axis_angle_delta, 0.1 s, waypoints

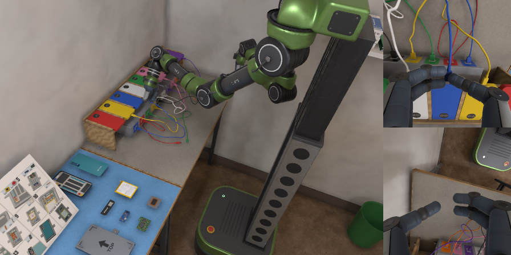R 306 -477 137, 8 -1 -100, -35 94 -3, 19, tips 0 -19 129, 12 18 131, -12 17 131. L 620 39 165, 8 3 -100, 1 100 3, 3, tips 0 10 129, 12 -9 131, -12 -9 131. Base. Camera 76 1048 1063, 22 -70 -68, -92 -37 9

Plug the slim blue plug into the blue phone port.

right position: 0.0 -0.1 0.0; gripper: 1.9; thumb: 0.0 0.0 0.0; index: 0.0 0.0 0.0; middle: 0.0 0.0 0.0
left position: 1.0 0.4 -2.7; rotation: 0.46 0.75 0.47 0.6; gripper: 0.0; thumb: 0.0 -2.0 -1.7; index: 0.0 1.4 -0.8; middle: 0.0 1.6 -1.1
base: 0.0 0.0 0.0
